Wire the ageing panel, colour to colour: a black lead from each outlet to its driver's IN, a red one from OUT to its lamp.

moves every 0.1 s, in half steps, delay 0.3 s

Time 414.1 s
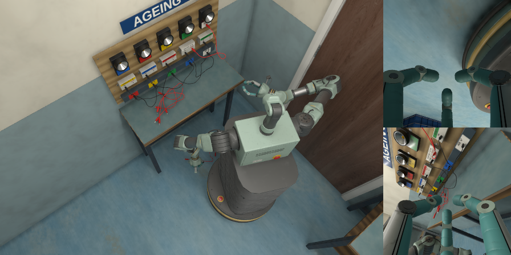C563 R571850500410500544500600500021t500481647i516509647m484509647e688823477 L489999414505597476587507548029t500522632i520489633m481489632e468880413

R501546498e500550500 L501548498e499552502
R501546498e500550500 L500548500e497550501
R501548498e500554500 L500550500e500552500
R501550498e500552500 L500550500e500552500
R501552498e500554500 L501552498e502554501
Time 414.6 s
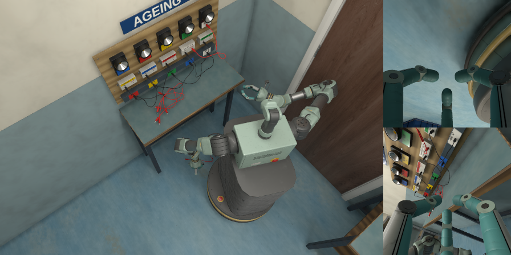C563 R571861500410500544500600500021t500481647i516509647m484509647e688835477 L489999414505597476587507548029t500522632i520489633m481489632e468891413

R501550498e499552502 L500550500e499552502
R499550497e499554502 L500550500e499554502
R499550497e499554502 L500550500e499554502
R501552498e499554502 L501552498e500554500
R501554498e500556500 L501554498e502556501
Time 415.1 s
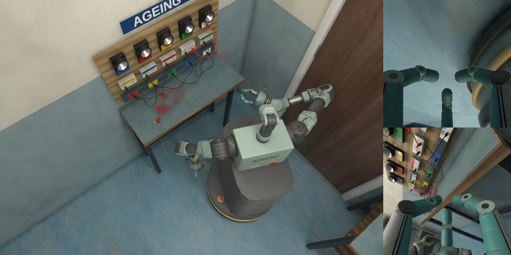C563 R571872500410500544500600500021t500481647i516509647m484509647e688846477 L489999414505597476587507548029t500522632i520489633m481489632e468903413

R501554498e500556500 L501554498e502556501
R501552498e500556500 L500552500e502556501
R500550500e499552502 L500550500e500554500
R500548500e499552502 L500548500e500552500
R501548498e499552502 L501548498e500552500
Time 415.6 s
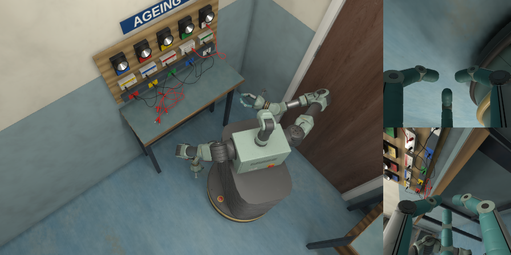C563 R571884500410500544500600500021t500481647i516509647m484509647e688858477 L489999414505597476587507548029t500522632i520489633m481489632e468915413

R501548498e500552500 L500548500e500550500
R501544498e500548500 L500544500e497548501
R501538498e499542502 L500538500e491542501
R501526498e499532502 L500528500e491532501
R501518498e499522502 L500518500e493522502
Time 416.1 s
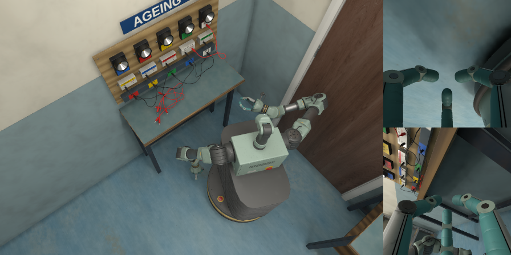C563 R571895500410500544500600500021t500481647i516509647m484509647e688869477 L489999414505597476587507548029t500522632i520489633m481489632e468926413

hold
L500502500
hold
hold
hold
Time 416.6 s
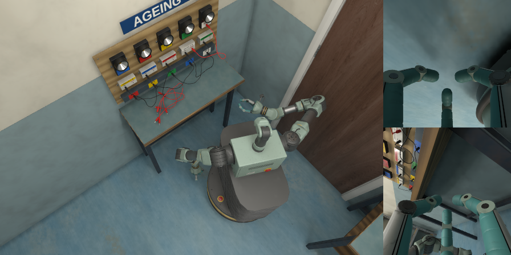C563 R571899500410500544500600500021t500481647i516509647m484509647e689873477 L489999414505597476587507548029t500522632i520489633m481489632e466930414

hold
B500500498
B501500491
B502500480
B503499467
B504499455
B505498445
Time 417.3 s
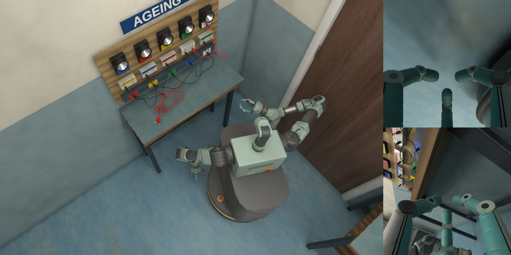C563 R572899500411500545500600500021t500481647i516509647m484509647e689873476 L489999415505597476588507547029t500522632i520489633m481489632e467930415

B506498436
B507498429
B508498423
B508498418
B508498415
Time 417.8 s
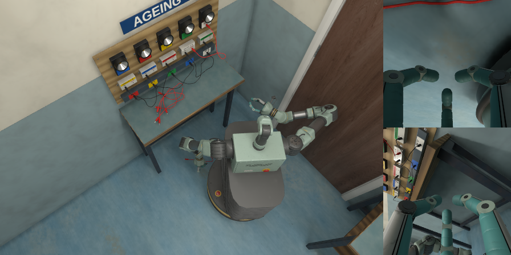C563 R596899502422500563500600500021t500481647i516509647m484509647e706873453 L498999436500597476596507528029t500522632i520489633m481489632e476930440

B507498414
R499498497 B508498416
B508498419
B507498423
B506498429
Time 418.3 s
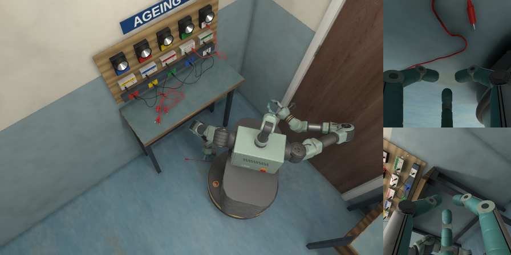C563 R626899497441500581500600500021t500481647i516509647m484509647e718873425 L514999459493597476600507502029t500522632i520489633m481489632e491930466

B506498437
B505499447
B504499457
B503499468
B502499480
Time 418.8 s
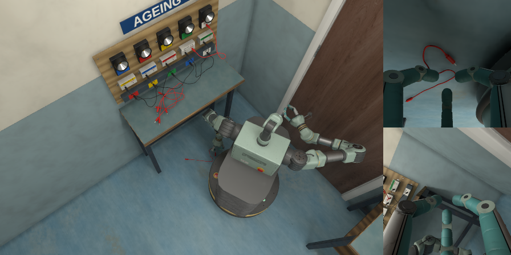C563 R654899484465500594500600500021t500481647i516509647m484509647e724873386 L536999477487597479597507475029t500522632i520489633m481489632e519930492

B501500491
hold
hold
hold
hold
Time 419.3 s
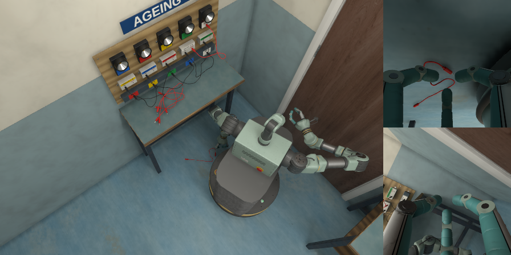C563 R660899480471500596500600500021t500481647i516509647m484509647e724873378 L542999480486597480595507469029t500522632i520489633m481489632e526930497

L499500497501486503500
L495502494505468506500
L490504491509440511500
L488506486514418515500
L486508485515402517500
L486508483517396518500
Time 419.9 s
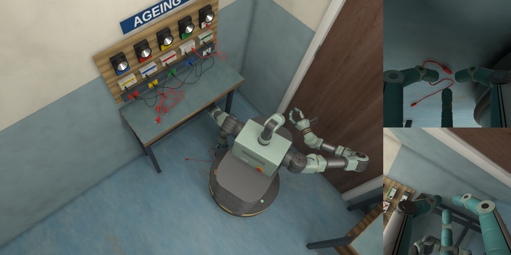C563 R660899480471500596500600500021t500481647i516509647m484509647e724873378 L541999480486597480597509476029t500522632i520489633m481489632e526931496

L486510485517394518500
L486510483517394518500
L484510484517392518500
L483510486515392517500
L483512486515392519500
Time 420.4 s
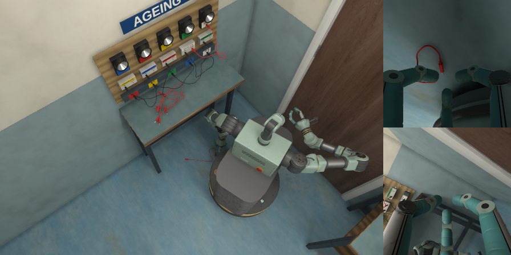C563 R660899480471500596500600500021t500481647i516509647m484509647e724873378 L538999477488597481584520550029t500522632i520489633m481489632e517934488

L483514486513394519500
L483514486513394519500e487516462
L481514488513394519500e486516464
L483516486514400515500e489516461
L484522484515412511500e491520455
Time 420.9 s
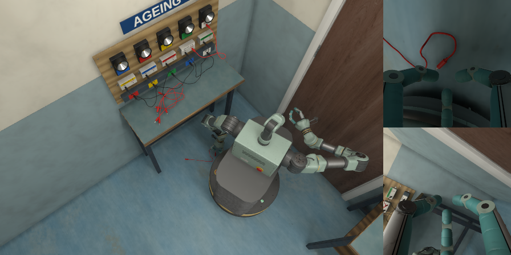C563 R660899480471500596500600500021t500481647i516509647m484509647e724873378 L535999474488598482520520596029t500522632i520489633m481489632e512938480

L488532479518438503500
L490544478518464495500
L495548477520484490500
L495548482519494487500
L496540486516498488500
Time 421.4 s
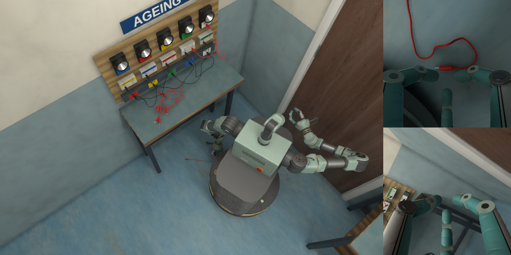C563 R660899480471500596500600500021t500481647i516509647m484509647e724873378 L531999471490599486457508590029t500522632i520489633m481489632e511942470

L496534492513500492500
L497524495510502495500
L497518497508502496500
hold
L498504499503500499500t500497500i496502499m503502500
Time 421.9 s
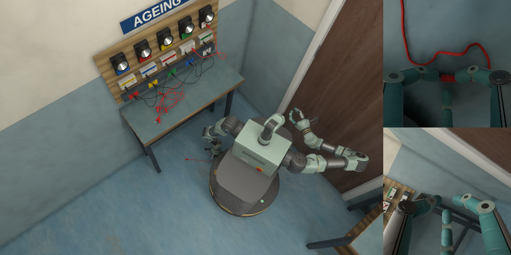C563 R660899480471500596500600500021t500481647i516509647m484509647e724873378 L531999468498600496453502588029t500522632i520489633m481489632e514947461

Lt500496500i495502499m504503500
L500502500t500496500i495502500
L502502501t500496500i496502500m504502500
L502502501t500497500i496503500m504502500
Lt500497500i496503500m504502500
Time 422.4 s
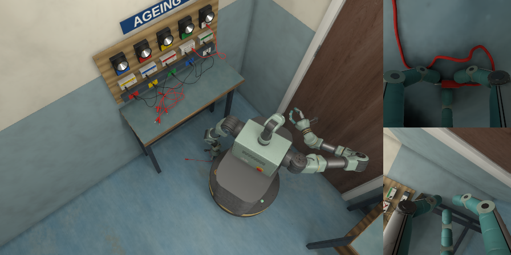C563 R660899480471500596500600500021t500481647i516509647m484509647e724873378 L531999467500600500453500588023t500519632i517490632m483490632e517949458

L500502500t500501500i496502500m502501500
L498502499t500501500i499500500m501501500
Lt500498499i497501498m504502498
Lt500496498i494503496m506503496
Lt500495498i493504496m507504496
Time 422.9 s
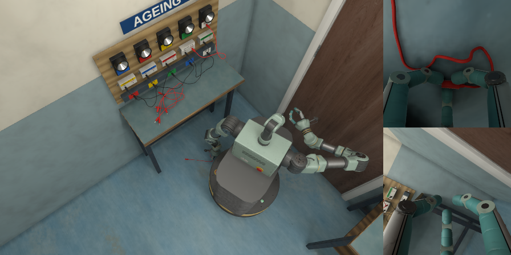C563 R660899480471500596500600500021t500481647i516509647m484509647e724873378 L531999467500600500453500588016t500517632i513493632m486492632e518949458

Lt500496498m507504496
Li494502497
hold
Li495500497
L498496499
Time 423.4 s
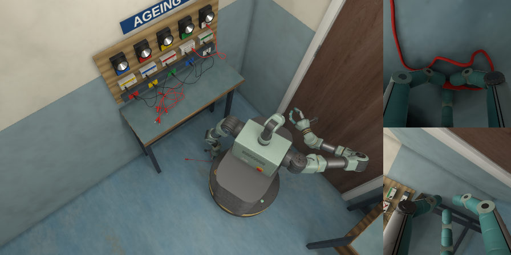C563 R660899480471500596500600500021t500481647i516509647m484509647e724873378 L531999468500600500453500588011t500513631i511495631m487493631e518949458

L497492501497500501500i494500497
L499484502495500503500t500499500i495500498
L503476505492500506500t500500501i497499499m505502498
L508466513487500508500
L516456524481500513500t500500499
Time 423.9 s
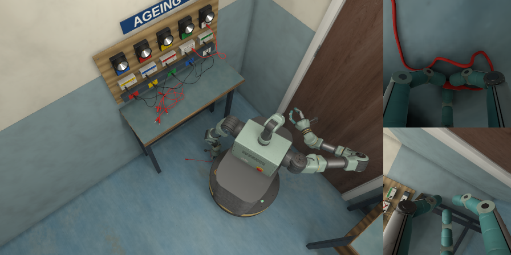C563 R660899480471500596500600500021t500481647i516509647m484509647e724873378 L531999468499600499453501588011t500513631i511495631m487493631e517948459

L523444534479500514500t500499499i496499499
L527434540479500514500m506503497
L529426547484500512500i495499498m507503496
L530422551487500508500t500498499i494500497m508503495
L527432546492500506500
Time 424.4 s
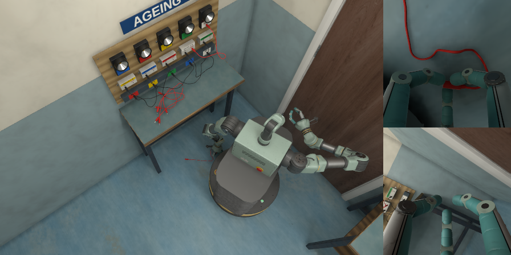C563 R660899480471500596500600500021t500481647i516509647m484509647e724873378 L534999472491599487453507588012t500514631i511494632m487493632e514943470

L522446536494500505500
L514466521
hold
L501494503498500499500
hold
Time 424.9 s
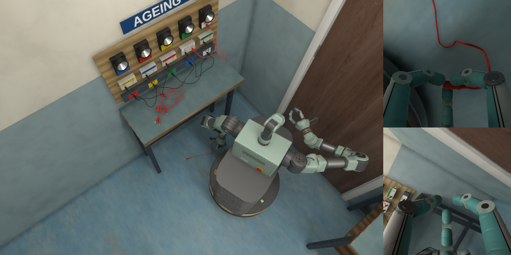C563 R660899480471500596500600500021t500481647i516509647m484509647e724873378 L539999481486597481452511587011t500513631i511494631m487493632e512936482

hold
hold
Lm508503495 B500500501
B499500507
B498500518
B497501531
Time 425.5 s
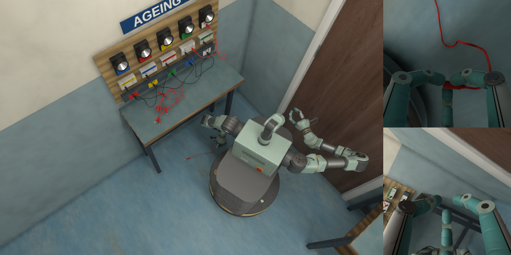C563 R660899480471500596500600500021t500481647i516509647m484509647e724873378 L539999482486597480453511587011t500513631i511494631m487493632e512936482

B495501543
Lm509504495 B494502553
B493502563
B492502571
Lm508503495 B491501577
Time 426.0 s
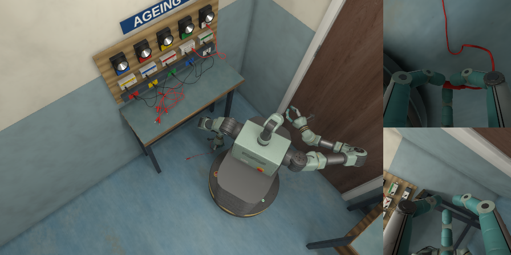C563 R651899486462500592500600500021t500481647i516509647m484509647e724873393 L530999476488597478444512582011t500513631i511494631m487493632e501936472

B491501581
B491502584
B491502585
B491502583
Li494499497 B491501580
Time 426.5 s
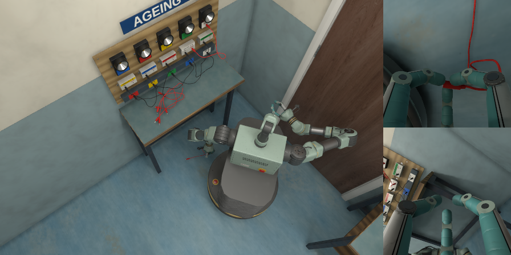C563 R626899496442500581500600500021t500481647i516509647m484509647e719873420 L511999459493597476427511568011t500513631i511494631m487493632e485936451

B491501575
B492501569
Lt500499500 B494502561
B495502552
B496501541
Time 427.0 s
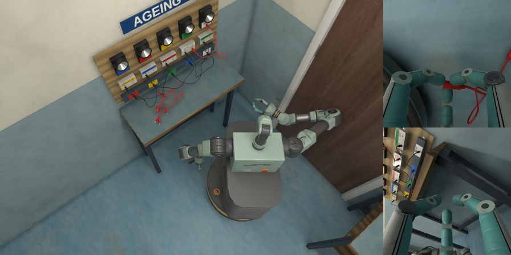C563 R590899501420500560500600500021t500481647i516509647m484509647e700873459 L492999431501597475410512542011t500513631i511494631m487493632e469936412

Lt500499499 B496501529
Lm509503494 B498500516
hold
hold
Lm508503495
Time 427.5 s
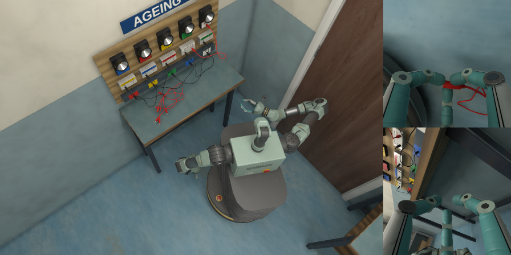C563 R573899499412500547500600500021t500481647i516509647m484509647e689873473 L486999415505597476405511528011t500514631i511494631m487493632e466936395

hold
hold
hold
hold
hold
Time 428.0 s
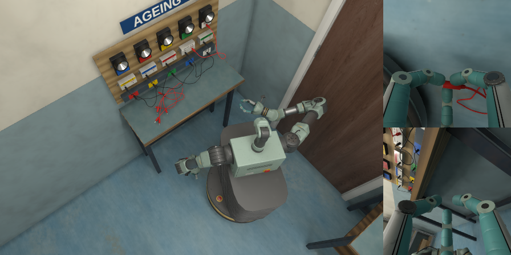C563 R572899499411500546500600500021t500481647i516509647m484509647e690873473 L486999415505597476405511528011t500514631i511494631m487493632e466936395

R501494498 L500496500
R501488498e500492500 L500488500e502492501
R501478498e499480502 L500478500e502480501
R500466500e497468501 L500466500e502468501
R500456500e497458501 L500456500e499458502
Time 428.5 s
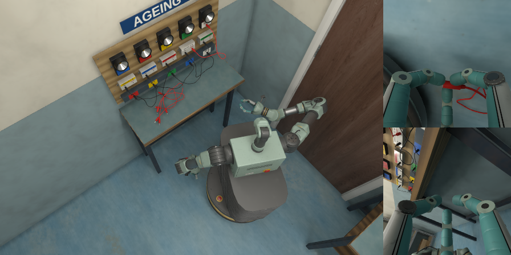C563 R572899499411500547500600500021t500481647i516509647m484509647e690873473 L486999415505597476405511528011t500514631i511494631m487493632e466936395

R500444500e500450500 L500444500e496450501
R501436498e500442500 L500436500e492442500
R501436498e500442500 L500436500e494442498
R501442498e500444500 L500442500e498444499
R501444498e500448500 L500444500e500448500
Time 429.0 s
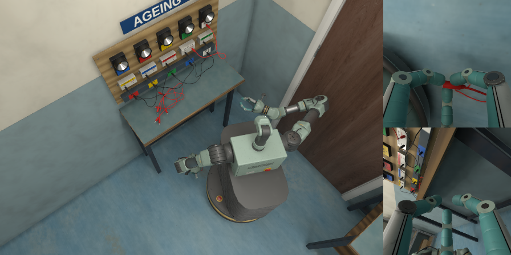C563 R572891499411500546500600500021t500481647i516509647m484509647e690864473 L486999415505597476405511528011t500514631i511494631m487493632e465927395

R501448498e499450502 L501448498e502450501
R501446498e499450502 L501446498e502450501
R499444497e497448501 L501446498e499448502
R499444497e499450502 L500446500e499448502
R499448497e499450502 L500448500e501450503
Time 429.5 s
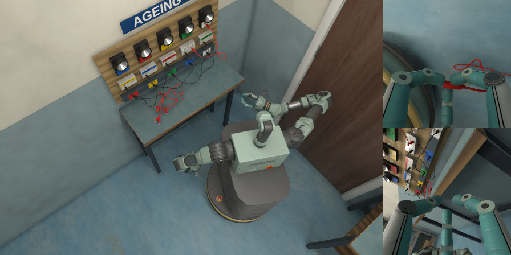C563 R572879499411500547500600500021t500481647i516509647m484509647e690852473 L486999415505597476405511528011t500514631i511494631m487493632e465915395

R501450498e500452500 L500450500e504450501
R501448498e500448500 L500446500e502448501
R501446498e500448500 L500446500e504448501
R501444498e499446502 L500444500e502446501
R501444498e500446500 L501446498e501448503
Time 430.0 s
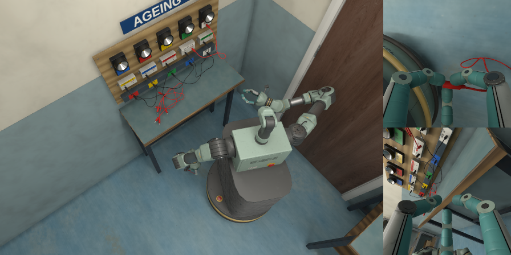C563 R572868499411500546500600500021t500481647i516509647m484509647e690841473 L486999415505597476405511528011t500514631i511494631m487493632e465904395

R501446498e500448500 L501446498m509503494e499448502
R501446498e500450500 L501446498e499448502
R501448498e499450502 L500448500e502450501
R501446498e499450502 L500448500e502450501
R501448498e497450501 L500448500e502452501
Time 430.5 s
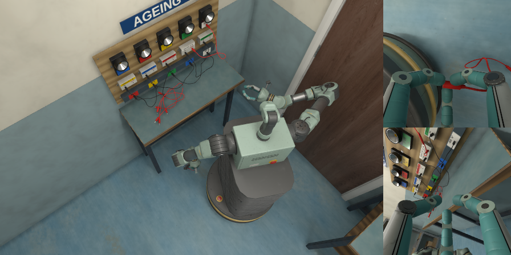C563 R572857499411500546500600500021t500481647i516509647m484509647e690832473 L486999414505597476405511528011t500514631i511494631m487493632e465895395

R501448498e499452502 L500448500e501450503
R501448498e499450502 L500448500e501450503
R501452498e497452501 L501452498e503452503
R501458498e497458501 L501458498e510456503
R501468498e497468501 L501468498e511466504
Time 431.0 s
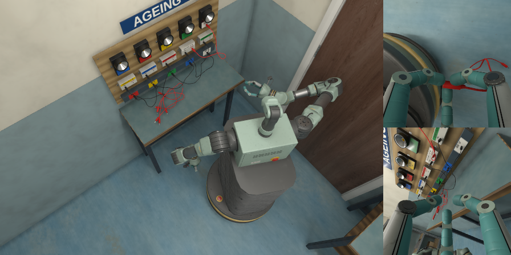C563 R572845499411500546500600500021t500481647i516509647m484509647e690819473 L486999415505597476405511528011t500514631i511494631m487493631e465882395

hold
hold
hold
L500496500
R499494497
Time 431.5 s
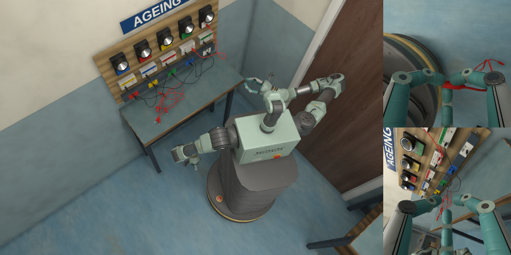C563 R572839499411500547500600500021t500481647i516509647m484509647e690813473 L486992415505597476405511528011t500514631i511494631m487493631e467875395

hold
hold
R501496498 L502486501500502500500
L505470504501506498500
L512440510503514497500
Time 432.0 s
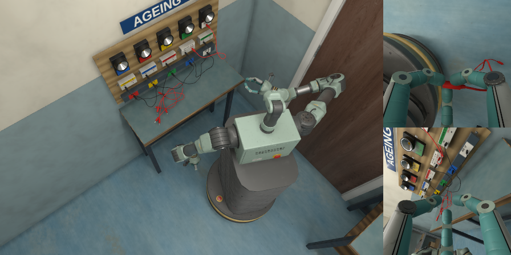C563 R572839499411500547500600500021t500481647i516509647m484509647e690813473 L486992415505597476405511528011t500514631i511494631m487493631e466875395

L516408516504524495500
L523374522504532493500
L526348525503538490500
L528332524503546490500
L527326521504550489500
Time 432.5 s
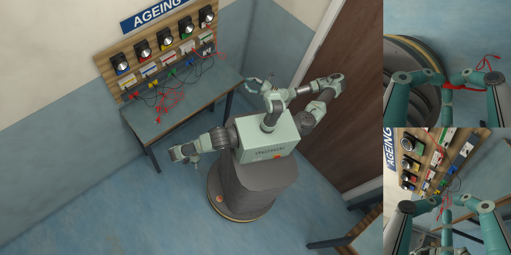C563 R572839499411500546500600500021t500481647i516509647m484509647e690813473 L488981417504597477408513537011t500514631i511494631m487493631e458868395

L526324517506556489500
L525324514506558487500e449410524
L522324515504562487500e455410530
L520324515502562486500
L519324521500560485500
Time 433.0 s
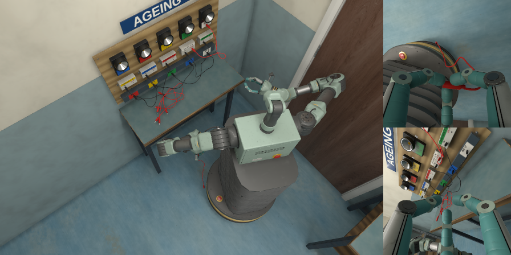C563 R572839499411500547500600500021t500481647i516509647m484509647e690813473 L494946422504598479427517566011t500514631i511494631m487493631e444849398

L515324526498560485500
L511326533495558484500
L506328540489558482500
L505328544487556481500
L504328547485556481500
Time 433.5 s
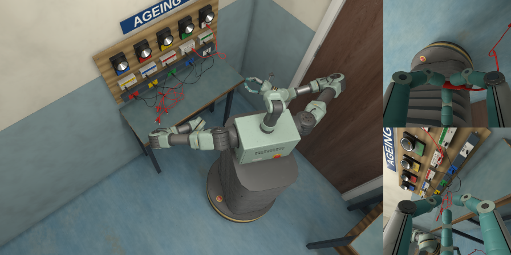C563 R572839499411500547500600500021t500481647i516509647m484509647e690813473 L498909426504598480465521591011t500514631i511494631m487493631e437831404

L506326548487554481500
L504326547489554482500
L504326547498554485500
L502326547506554489500
L502324547517552493500
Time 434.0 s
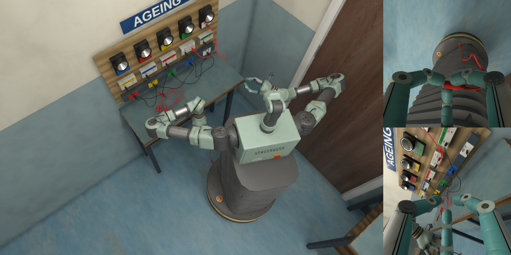C563 R572839499411500547500600500021t500481647i516509647m484509647e690813473 L498877434506595470502530595011t500514631i511494631m487493631e436818413

L500324546526550496500
L500326546534548498500
L498328546536548499500
L495330542537548501500
L492330537535546503500
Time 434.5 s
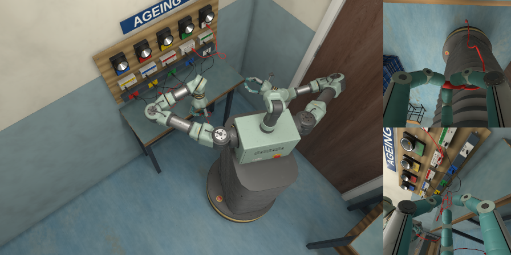C563 R572839499411500547500600500021t500481647i516509647m484509647e690813473 L498837446502597477544520588011t500514631i511494631m487493631e439793424

L486332525533544508500
L479332512531542514500
L470332495529538522500
L462332480527534527500
L457332470526532531500
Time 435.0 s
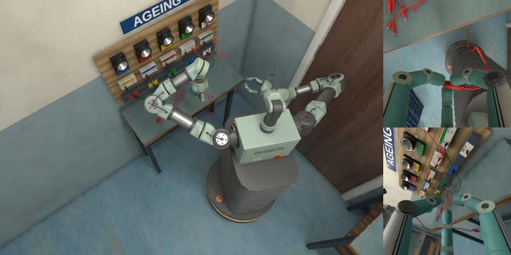C563 R572839499411500546500600500021t500481647i516509647m484509647e690813473 L496801455496600504571500570011t500514631i511494631m487493631e444768418

L456332465527532534500
L455338469525530533500
L455350475522528530500e552428409
L456378493518522524500e540452446
L457410512513516519500e526472479
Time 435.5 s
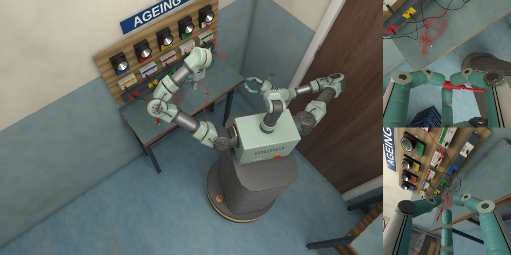C563 R572839499411500546500600500021t500481647i516509647m484509647e690813473 L488769453482595524585503553011t500514631i511494631m487493631e451747401

L458446535507510511500e514486509
L457474551501506504500e507494530
L457490562
L459498565496500499500
L461498565
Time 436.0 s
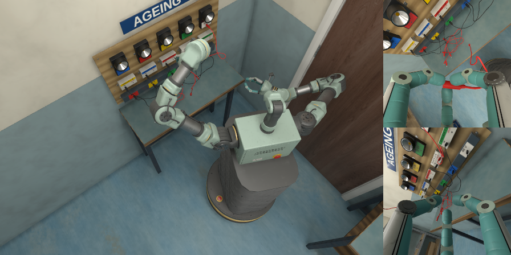C563 R572839499411500547500600500021t500481647i516509647m484509647e690813473 L477744454471588539591512539011t500514631i511494631m487493631e459737390

L461498563497500497500
L461496563
L459498565497500497500
L461498565
L461500563497500497500
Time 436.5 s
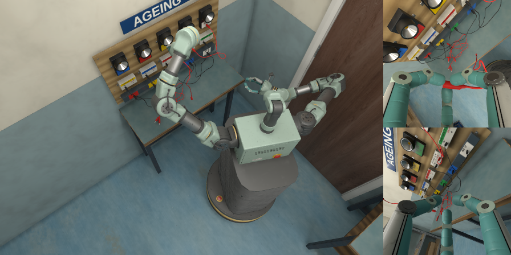C563 R572839499411500546500600500021t500481647i516509647m484509647e690813473 L469744467472589537591512539011t500514631i511494631m487493631e460737398

L467510557497500497500
L476524549495500496500
L489544536493500496500
L503564524492500493500
L512580514490500493500e464548528
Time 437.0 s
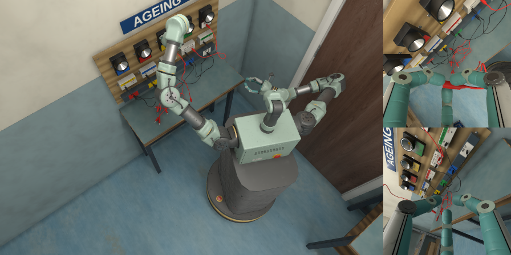C563 R572839499411500547500600500021t500481647i516509647m484509647e690812473 L460745482475591534592511538011t500514631i511494631m487493631e463737410

L520590509490502493500
L526596510488502492500
L532600512486504491500
R494498498 L541604515486506491500
R486496498497500501500 L549606517484510491500
